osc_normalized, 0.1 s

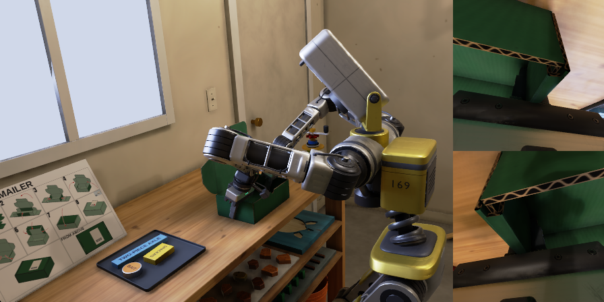R 476 -140 21, 38 -1 -92, 3 100 0, 10. L 474 100 21, 37 -1 -93, 2 100 0, 9. Base. Camera -278 1074 622, 59 -76 -29, -80 -59 -10

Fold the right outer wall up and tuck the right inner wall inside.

[0.001, -0.001, -0.019, 0.000, 0.000, 0.000, 0.83, 0.002, -0.001, 0.000, 0.000, 0.000, 0.000, 0.88, 0.000, 0.000, 0.000]
